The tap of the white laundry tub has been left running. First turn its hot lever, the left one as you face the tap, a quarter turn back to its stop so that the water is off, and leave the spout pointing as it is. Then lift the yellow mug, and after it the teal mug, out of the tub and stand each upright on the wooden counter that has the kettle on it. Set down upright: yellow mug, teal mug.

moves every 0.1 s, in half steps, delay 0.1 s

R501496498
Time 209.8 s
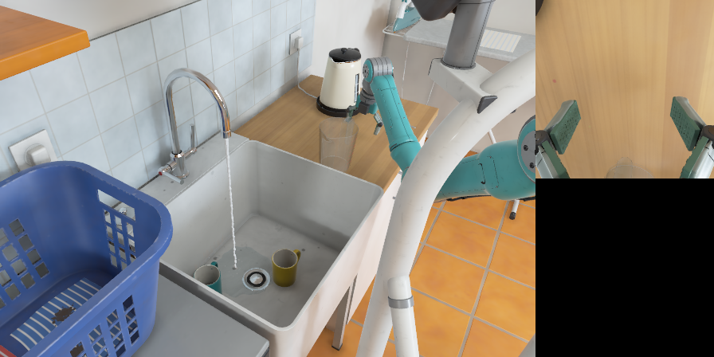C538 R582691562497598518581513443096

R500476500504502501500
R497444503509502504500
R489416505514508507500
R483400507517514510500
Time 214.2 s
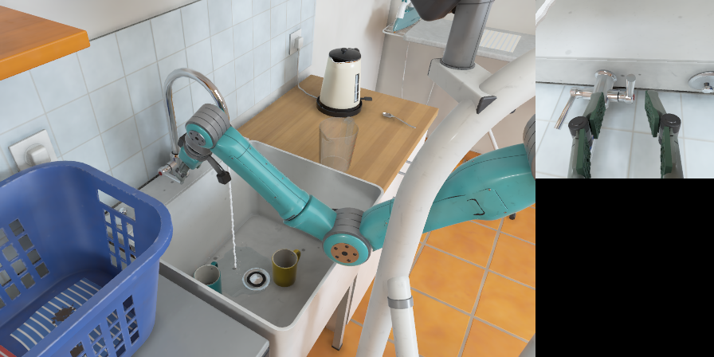C538 R447664467467583545438516423046

R503498503500498500500
hold
hold
hold
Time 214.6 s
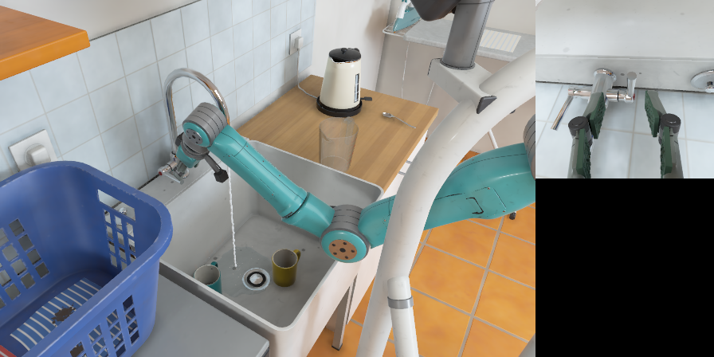C538 R446664468467583544438516423046

R502496499
R504494499
hold
hold
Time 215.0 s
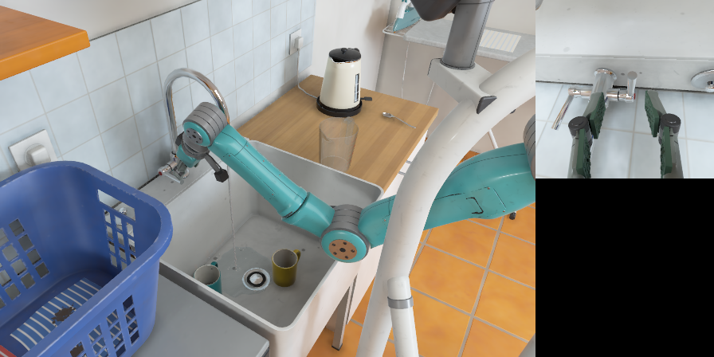C538 R446664468467583544438516423046

R500500500500502500494
R489516505
R476534513
R472548520501502502500
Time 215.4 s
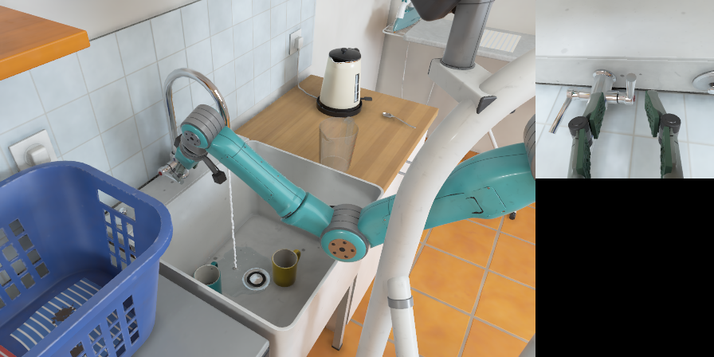C538 R444667469467583544438516424044

R471552524
R477550523
R483540521
R493522512
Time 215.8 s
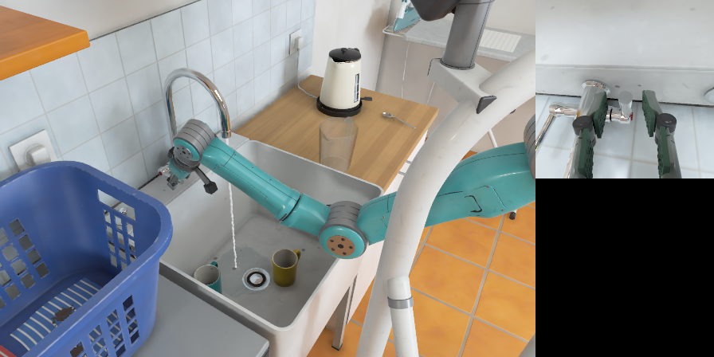C538 R438679474468583545437516424040

hold
hold
R502496499500500500460
hold
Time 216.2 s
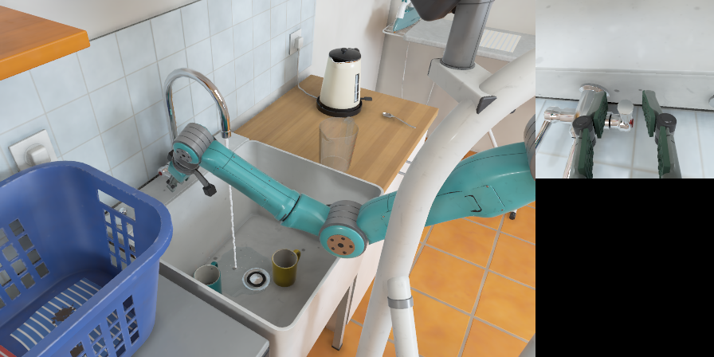C538 R437681475467583545437516424040

hold
hold
hold
hold
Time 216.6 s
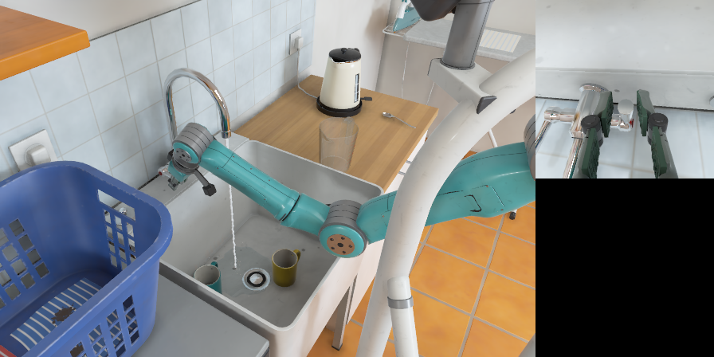C538 R437681475467583545437516424019

hold
hold
hold
hold
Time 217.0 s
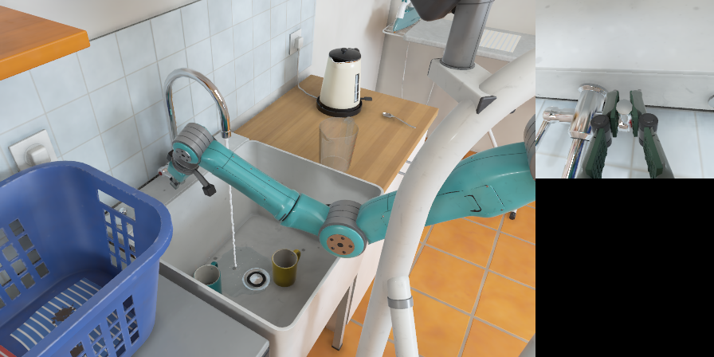C538 R437681475467583544437516424012

R499472504499500498500
R492450508497500495500
R479436516497502495500
R469436523499504496500
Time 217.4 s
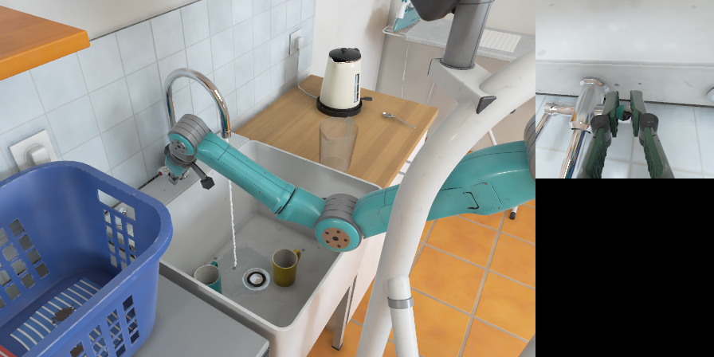C538 R436676476470586541439516422013

R460444529499506498500
R454454535501508496500
R448468539503506495500
R448482539507506496500
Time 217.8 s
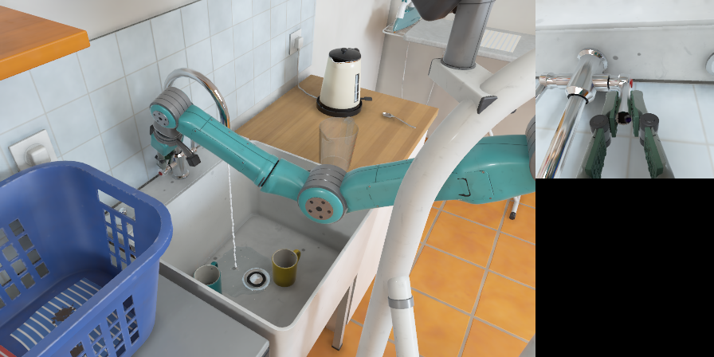C538 R427667481474590535440513421013

R459492532
R473496522510502499500
R487496512
hold
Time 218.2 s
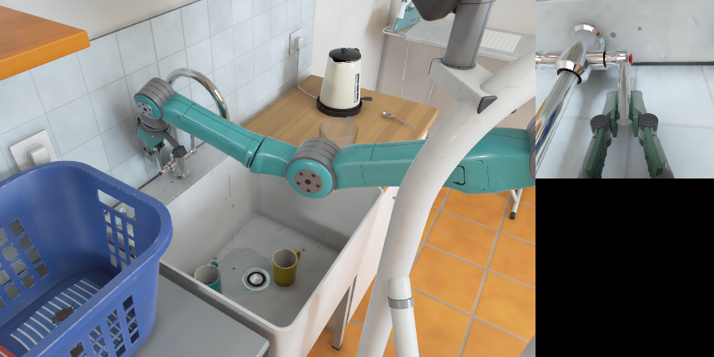C538 R421665486476590536438514423012

hold
hold
hold
R501498498500500500500
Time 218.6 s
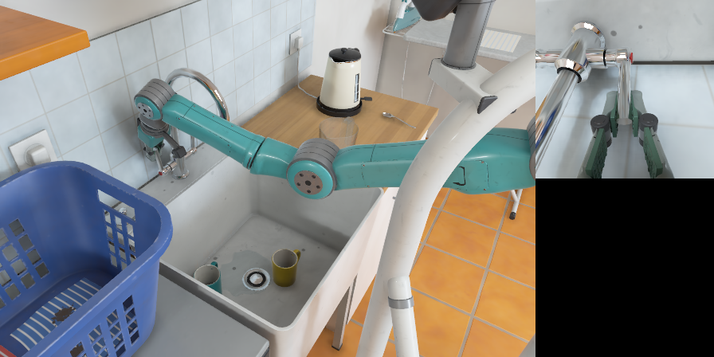C538 R421665486476590537438515423012

hold
hold
R499498498
R501496498500500500500
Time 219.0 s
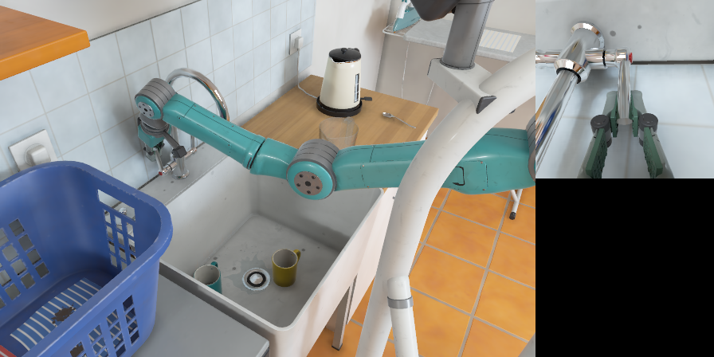C538 R421665486475590536438514423012

hold
R504496499
hold
R504496499502500499528
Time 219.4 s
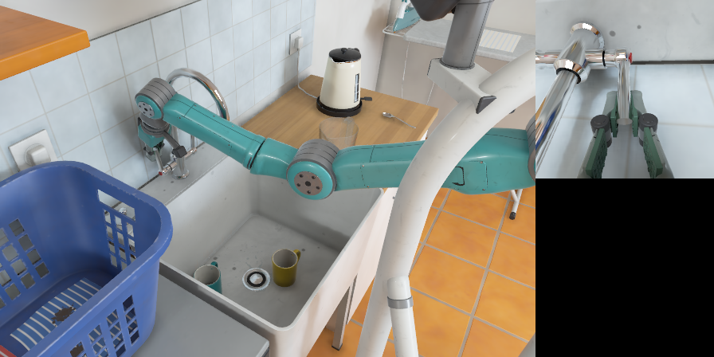C538 R421665486475590536438513423012

hold
hold
R503496497
hold
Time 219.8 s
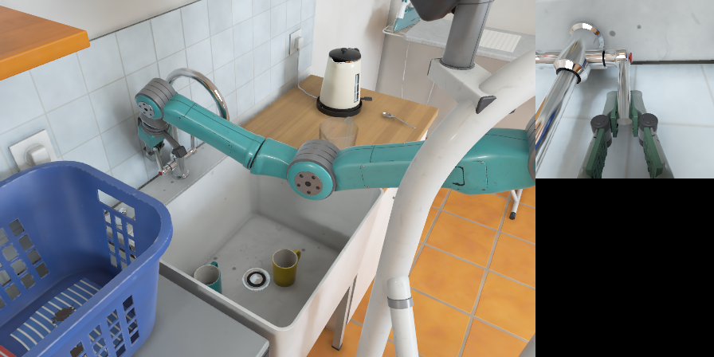C538 R421665486475590536438513423013

hold
hold
R502496499
R503498497
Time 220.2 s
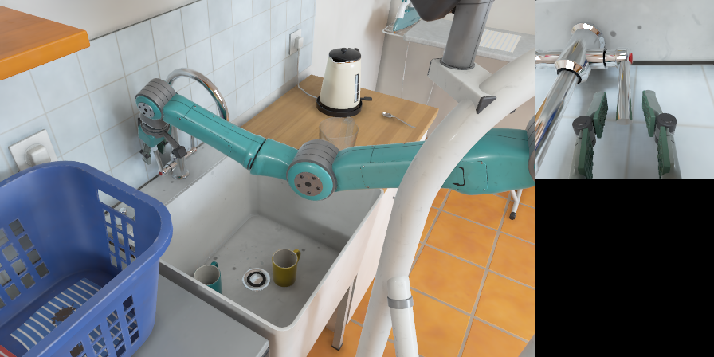C538 R421665486475590536438514423040

R513502488503498497500
R529510476502498493500
R553518459496502493500
R575526449490506492500
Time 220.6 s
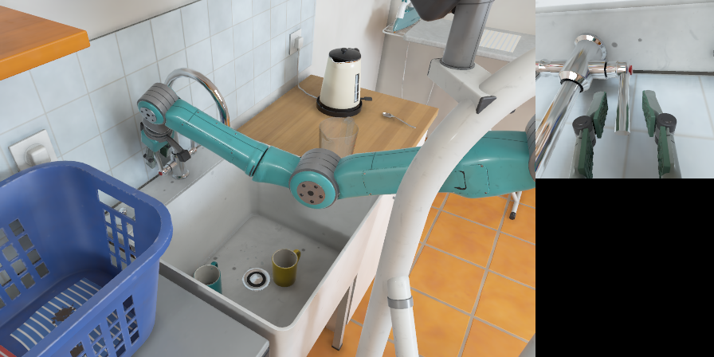C538 R425667482478590537439516422040

R586532443487506491500
R586536443487506489511
R577548442487498489500
R561560442485488490528
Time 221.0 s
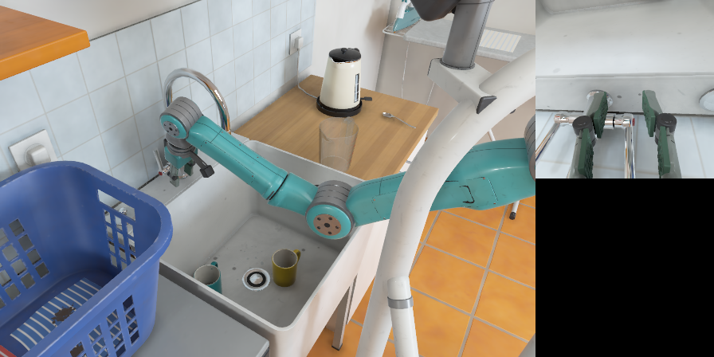C538 R443675470484594529437513423040

R534572449486478493500
R508580462488470495540
R499586473490466494540
R504586482491466490535
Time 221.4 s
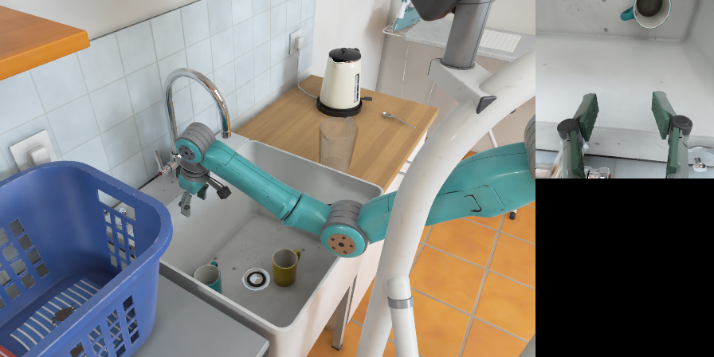C538 R449692461485597518453509412070

R521586492493472481500
R537584498493478473500
R548576501494484469500
R555566506493488467500
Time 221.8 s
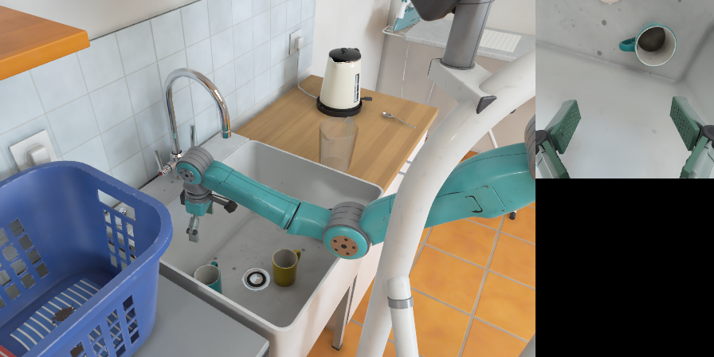C538 R454712460499600510473509404096

R562560506493490465500
R564554507493492465500
R566548507493492465500
R566544507493492465500
